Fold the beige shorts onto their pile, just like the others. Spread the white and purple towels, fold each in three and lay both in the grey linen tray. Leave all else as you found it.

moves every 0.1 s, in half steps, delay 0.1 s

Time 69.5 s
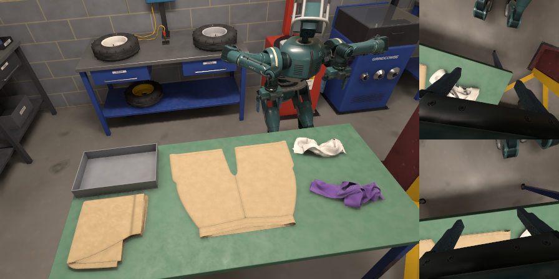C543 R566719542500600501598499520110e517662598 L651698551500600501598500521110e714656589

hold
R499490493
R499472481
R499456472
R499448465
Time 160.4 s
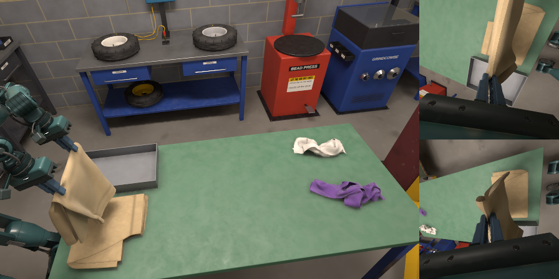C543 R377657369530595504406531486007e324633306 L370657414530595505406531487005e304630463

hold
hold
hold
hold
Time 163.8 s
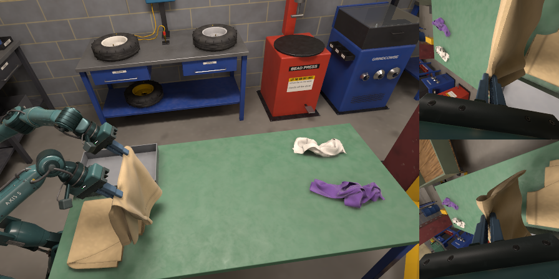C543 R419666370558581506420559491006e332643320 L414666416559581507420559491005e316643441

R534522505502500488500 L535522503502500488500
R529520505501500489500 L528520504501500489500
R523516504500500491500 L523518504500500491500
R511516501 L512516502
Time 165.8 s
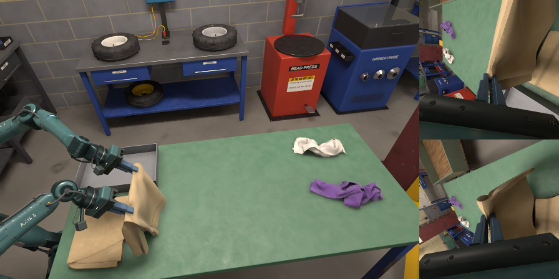C543 R420690371570571508430570492006e334652309 L416690416570571508430571492005e317650456

R479524497500500496500 L478524499502500496500
R477524496500500496500e495498484 L477524496499500497500
R477522496500500496500 L477522496499500497500e492494514
R476518498 L476520498500500496500
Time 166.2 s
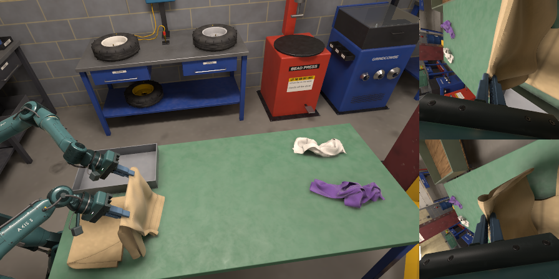C543 R416696370572569508432573492006e333653304 L411696415572569508431572492005e316650461

R474518497500500496500 L474518497500500496500
R475518495 L476518498500500496500
R474518497501500498500 L477516496
R476516498501500498500 L475516495501500498500
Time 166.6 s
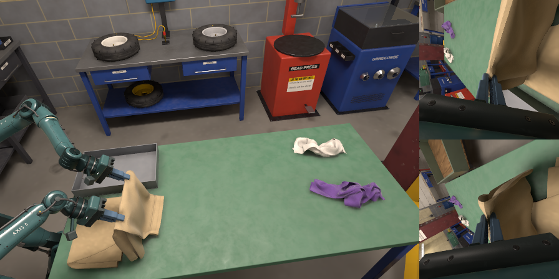C543 R410700370574567508434574492006e332654301 L405700415574567508434574492005e314649464

R475514495500500496500 L474514497502500496500
R474512497 L473512499500500496500
R474512497499500497500 L474512497
R476512498500500496500 L475512495501500498500
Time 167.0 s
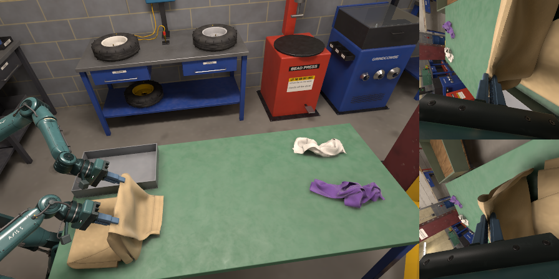C543 R405703369575565509435576493006e331655297 L400703414575565508435576493005e313649466

R476512498 L477512496502500496500
R475510495501500498500 L476510498
R477508496501500498500e496498491 L476508498499500497500
R479508497499500497500e497496494 L477508496499500497500
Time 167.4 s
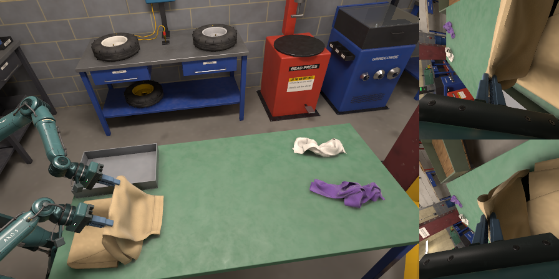C543 R399706368577564509437577493006e330656295 L394706414577564509437577493005e312649468

R479506497499500497500e497500494 L479508497
R479506497e497502494 L480508498501500498500
R481504497501500498500e497500494 L482504499
R485504498 L482504499501500498500
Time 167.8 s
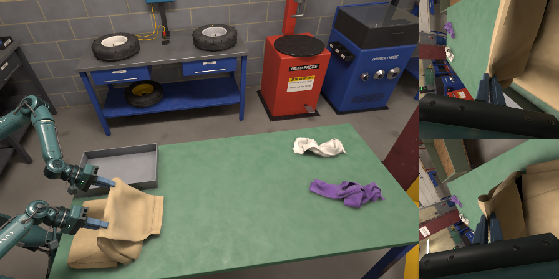C543 R394708368577563509438578493006e329655293 L390708413578562509438578493005e312649470

R485504498499500497500 L485502498
L492502498
hold
L498500499
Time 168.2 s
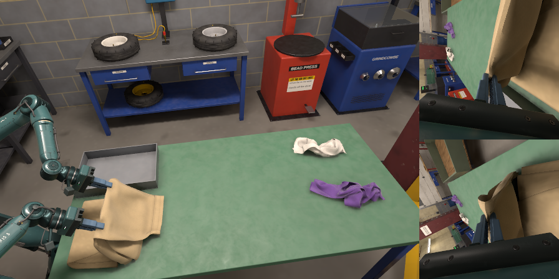C543 R391708367578562509439579493006e329656292 L387708413578562509439579494005e311648470

hold
L500500500499500497500
hold
hold
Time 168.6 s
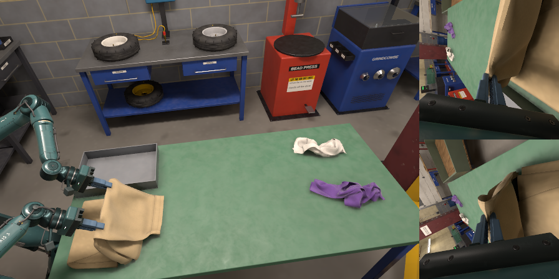C543 R391708367578562509439579493006e329656292 L387708413578561509439579493005e311649470

hold
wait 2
R491502500501500498500 L491502500
R485506498 L485506498501500498500
R480508498502500496500 L480508498e498496499
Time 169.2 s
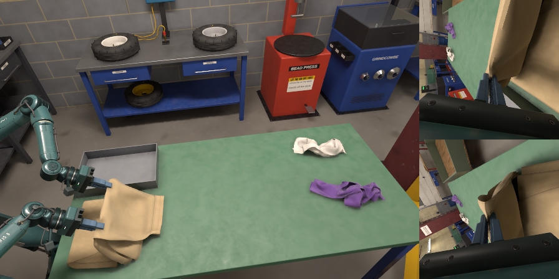C543 R391708367578561509439579493006e329656292 L386708413579561509439579493005e311649471

R479510497 L479510497499498497500e499494497
R477512496499500497500 L477510496500500496500
R476512498500500496500 L474512497
R473514499 L473516499500500496500
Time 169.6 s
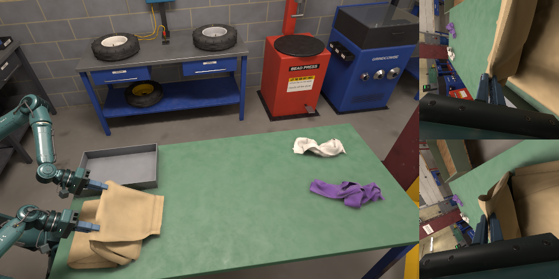C543 R386711367580560509441580493006e329657291 L381711412580559509441580493005e311648471

R471516498500500496500 L472516496
R470518497 L471516495500498496500
R470518497502500496500 L471518495
R472518496500502496500 L470520497500500496500
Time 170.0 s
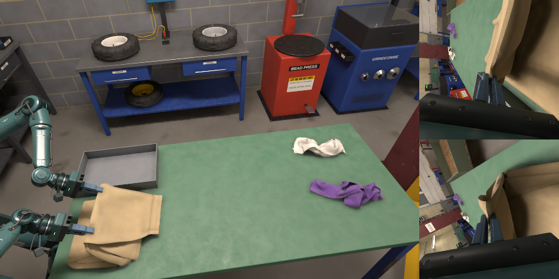C543 R380714366581558510443582493006e329659290 L375714411581557509443582493005e312650471

R470520497500502496500 L470522497500500496500
R469522499501500494500 L470522497500500496490
R470522497e504512502 L471522495501500494500
R471524495500500496500e504512505 L471524495501500494500
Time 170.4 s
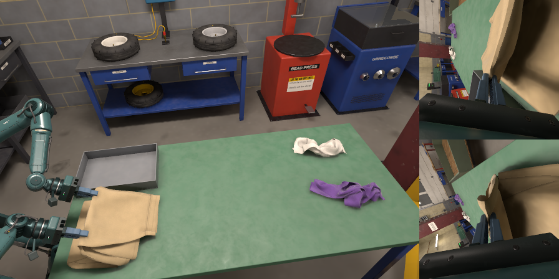C543 R374718366583555509445583494006e329663290 L369719411583555509445583493005e313653471

R470524497501500494500e506516506 L470524497500500496500
R470526497501500494500 L470524497500500496500
R472526496500500496500 L472526496500500496500
R474526497500500496500 L475526495501500494500
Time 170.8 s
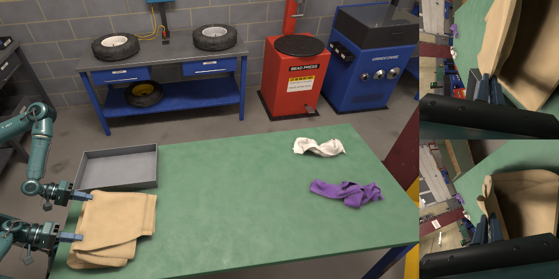C543 R367724365585551510449586495006e331666291 L362724410585551509449586494004e315657469

R476526498500500496500 L475526495
R477526496500500496500 L477524496500500496500
R479524497500500496500 L479524497500500496500
R480522498 L480524498e508516486
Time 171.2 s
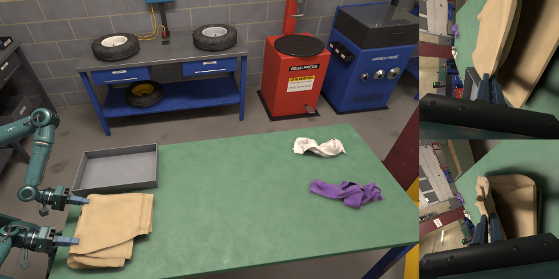C543 R361730364587548510452587495006e332672293 L357730409587548510452588494004e317662466

R483524498501500498500 L480524498499500497500
R485522498502500496500 L483522498499500497500
R485520498 L485520498501500498500
R487518499499500497500e506510515 L489518499501500498500
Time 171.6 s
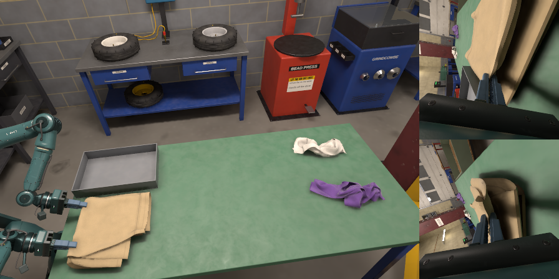C543 R358735364588547511454589495006e333677294 L353735408588546510454589494004e319667463

R489516499e504510514 L489516499499500497500
R496508500 L494510499
hold
hold
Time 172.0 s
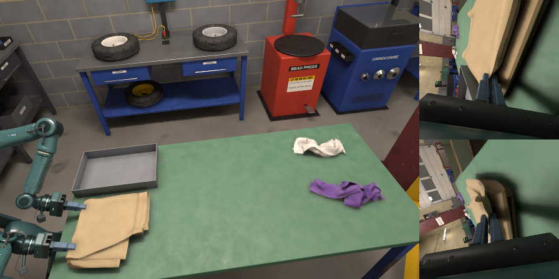C543 R356738364588545510455589495006e333679296 L351738408589545510456589494004e320670461

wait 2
R495502497 L496500500
R490502497501502498500 L490500501502498501500
R489502496 L488502500
R489502499500500500500 L489502499
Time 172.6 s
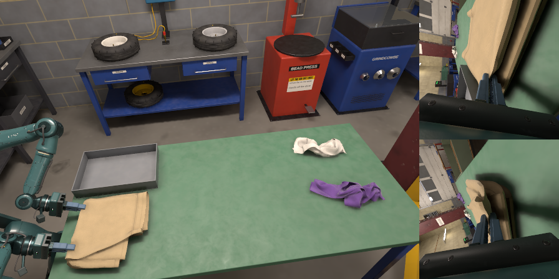C543 R355739363589545510455589495006e333680296 L350739408589545510455589495004e320670461

R494502499 L493502501
hold
hold
hold
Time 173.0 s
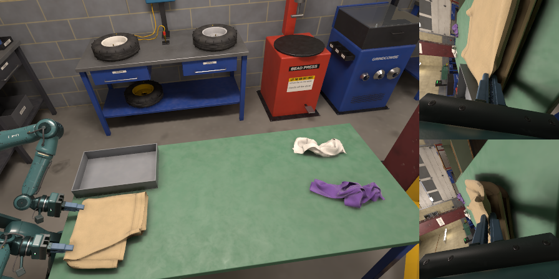C543 R353739363589545510455589495006e333681297 L349739408589545511455589495004e320671461

hold
R500500500500500500508 L500500500500500500510
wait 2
R500500500500500500497
hold
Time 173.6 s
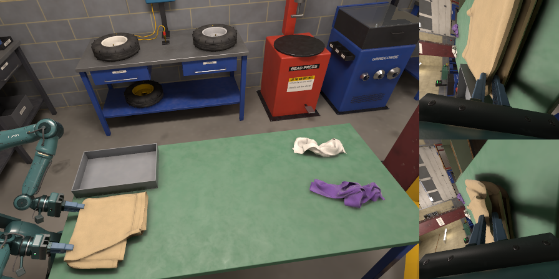C543 R353739363589545510455589495014e333681297 L349739408589545511455589495014e320671461

hold
R500500500500500500508 L500500500500500500506
hold
hold
R500500500 L498504499501500503500
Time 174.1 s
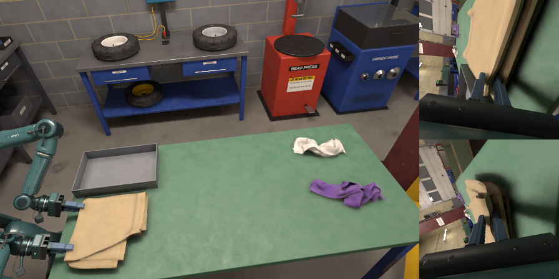C543 R353739363589545510455589495019e333681297 L349738408589544511456590495020e320671461

hold
hold
R494498499500500504500 L489502499499500506500
R481494497499500511500 L477498496498500512500
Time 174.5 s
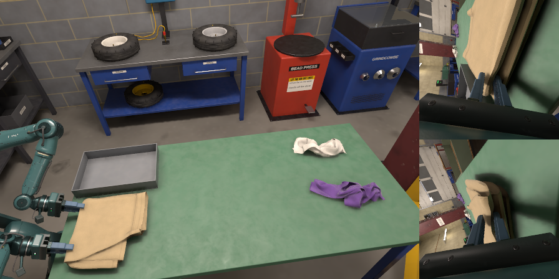C543 R353739363589545510455589495019e333681297 L349738408589545511455589495019e320671460

R471490495498500515500 L467494493498502517500
R466490495498500517500 L465490492498502517500
R469490494497500519500 L467488493498500520500
R475488495496498523500e495470488 L472486496496500523500
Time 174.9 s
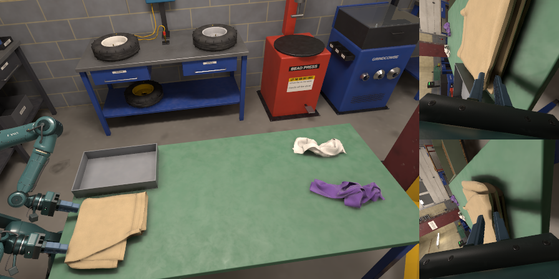C543 R348737362584554509446584494019e333679295 L343737407583554510446584494020e319669462

R483484498498500524503 L484484500498502524500
R492482498500506525500 L492484502503506524500
R499480497502508526500 L498480504504508525503
R502476496503508527500 L499476506503508527500
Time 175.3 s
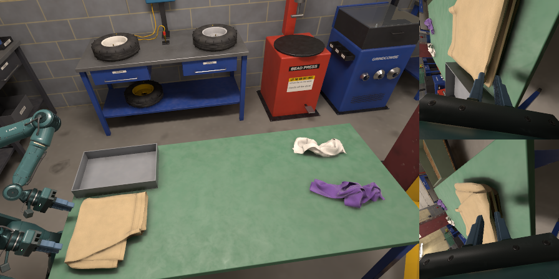C543 R344734361573568507432573494022e331672291 L339734407573568508432573495020e317664467

R502474496503510527503 L501474507503508527500e475456532
R503472495502510529500 L502474508504510530500
R504472493504510530500 L501472510504510530505
R505470496504510530500 L502470513504510530500
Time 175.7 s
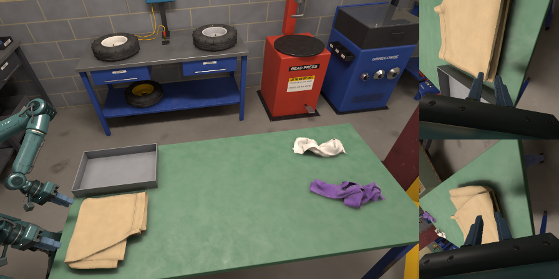C543 R344728360557582504418557501025e328666286 L338728408557582505418557502023e311655474

R505470496503510531504 L502468513503510531500
R503470495503510531500 L503468511503510531500
R504468493505514528500 L501470510505516528503
R506470494506524519500 L501470510506524519500
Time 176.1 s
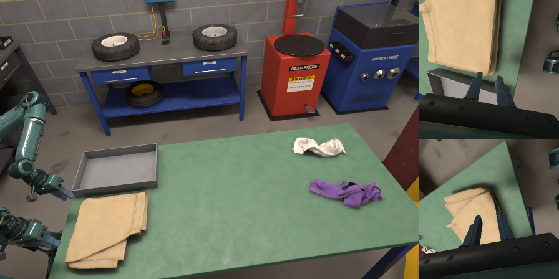C543 R345722359537593503407537510029e325662283 L339721411537593504407537509028e307650480

R507470495505530512500e499480506 L503470511505530512500
R509470496504532509500 L508470511504534509500
R510470494505534507503 L508470511505534507500
R510470494505536507500 L506470510505534507500
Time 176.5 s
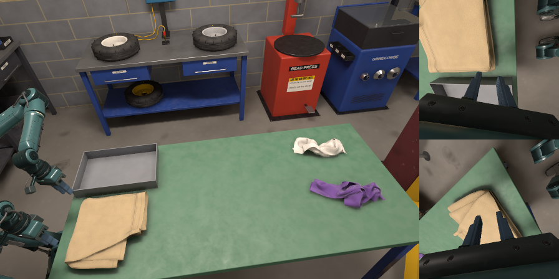C543 R347715358527596501408525530029e324659283 L340715413527596500408525531031e303648483

R508470493504534509500 L505470512505534507503
R510472494502534508500 L505472512507534508500
R510472494503534506500 L506472510507534508500
R510474494505532507500 L507474513505534507500e493494505
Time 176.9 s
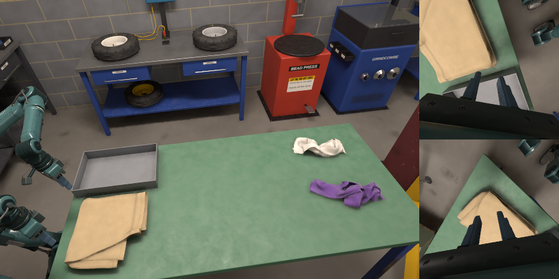C543 R348709357521598498416519551032e325656284 L341709415522598498416520551034e301648485

R510474494505532507503 L507474513503532506500e493494505
R509474496505532507500 L505474512505532507500e496496503
R507474495503532506500 L505476512505532507503e498496499
R508476493503530506500 L505476512505530507500
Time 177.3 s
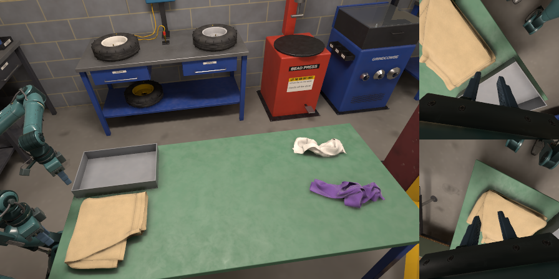C543 R351702356515599497433512574035e324654285 L342702418515599496433513574034e300647486

R510478494503528506500 L506476510505530507500
R509478496505528507500 L506478510505530507500
R509480496503528506503 L505482512503528506500
R509482496503526506500e498488504 L505482512503526506500
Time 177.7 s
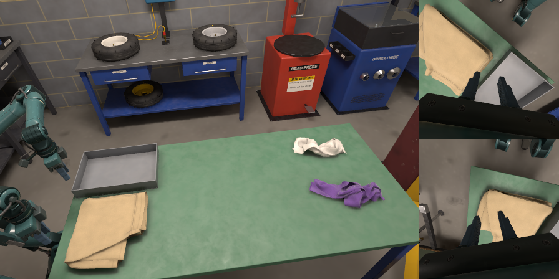C543 R353697355509600497451507587035e324652286 L344697420508600497452507587037e300646486

R506482497503526506500e496486503 L505482512504524505500
R506484497504524505500 L506484510504522505503
R506486497503522504500 L504484509504522505500
R508486498502520505500 L504486509503520504500
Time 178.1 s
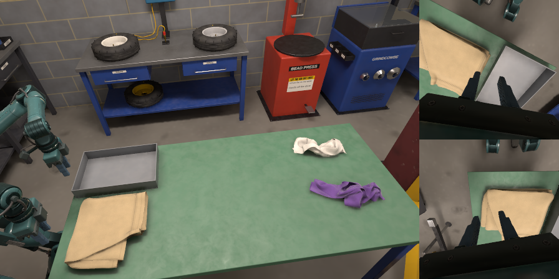C543 R354693354504600498469503595038e324650286 L345693423504600498469503595038e301646485

R506488497502518505500 L504488509503518504500
R506488497503516504500 L504490509503516504500
R504492497502512501500 L503492504503512504500
hold
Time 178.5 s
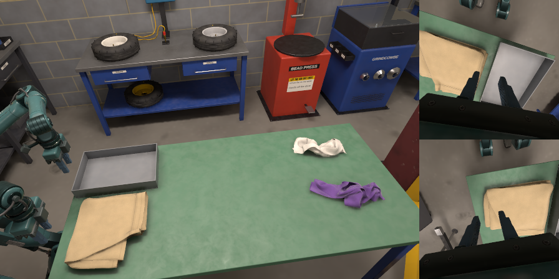C543 R356690353500600499483501598038e324649287 L346690425501600500483501599040e301646484

R500500500500502500500 L500500500
hold
hold
B500501500
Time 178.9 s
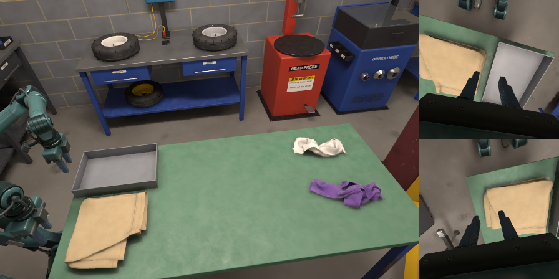C543 R356690353500600500486500599038e324649287 L346690425500600500485500599040e302646484

B499503499
B499505498
B498508497
B498512496
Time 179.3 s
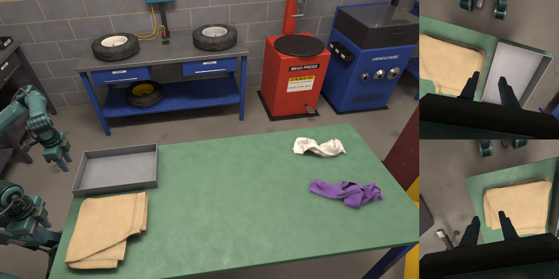C543 R355690354500600500486500599038e323649288 L345690426500600500486500599040e301646485

B497515495
B496517494
B496519493
B495522492
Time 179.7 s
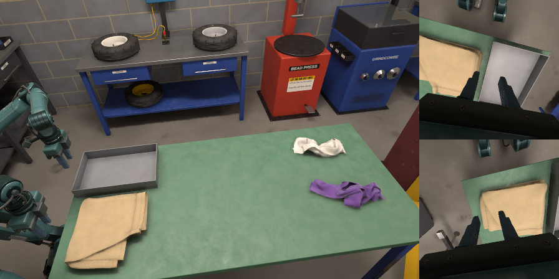C543 R353690359500600500487500599038e320649292 L344690431500600500487500599040e301646490

B495524491
B494527490
B494529490
B494530489
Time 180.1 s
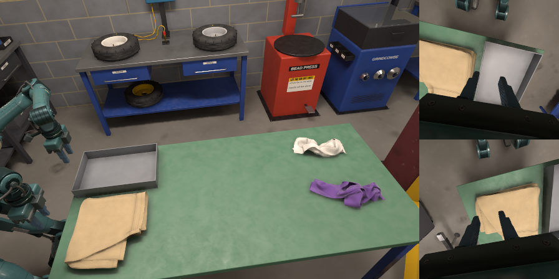C543 R348690366500600500490500600038e314649300 L341690438500600500490500599040e300646498

B494532489
B493534488
B492536487
B492537487
